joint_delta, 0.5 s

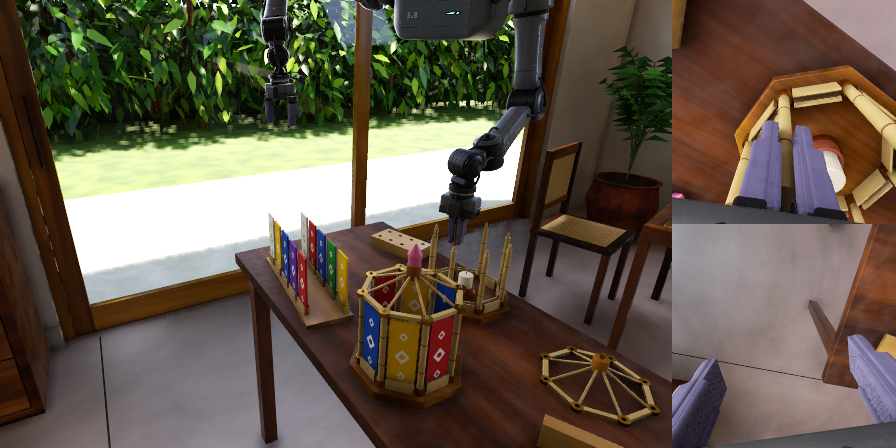R joints -44 114 2 121 -43 -6 129, 311 -435 378, 0 0 -100, 0 100 0, 94. L joints -11 6 -2 87 -23 -75 25, 343 245 131, 0 0 -100, 0 100 0, 11. Torso joints 733. Base. Camera 1378 627 600, -74 -56 -38, -61 79 1

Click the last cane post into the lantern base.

R501500500500499500500500 L498498504506497495499489 B500500500
